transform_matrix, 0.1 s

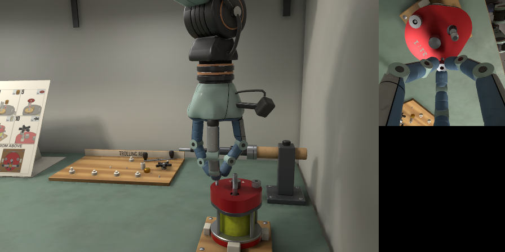R 440 -168 127, 0 0 -100, -72 69 0, 9, tips 0 -13 146, 11 6 146, -11 6 146. Base. Camera -31 -373 309, 86 47 -20, 47 -88 -3
matrix: -0.689 -0.725 0.004 0.440 -0.725 0.689 -0.002 -0.168 -0.002 -0.004 -1.000 0.127; gripper: 0.009; thumb: 0.000 -0.013 0.146; index: 0.011 0.006 0.146; middle: -0.011 0.006 0.146
base: 0.000 0.000 0.000

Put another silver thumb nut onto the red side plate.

matrix: -0.689 -0.725 0.004 0.440 -0.725 0.689 -0.001 -0.168 -0.002 -0.004 -1.000 0.122; gripper: 0.000; thumb: 0.000 -0.003 0.141; index: -0.001 -0.001 0.138; middle: 0.002 -0.001 0.138
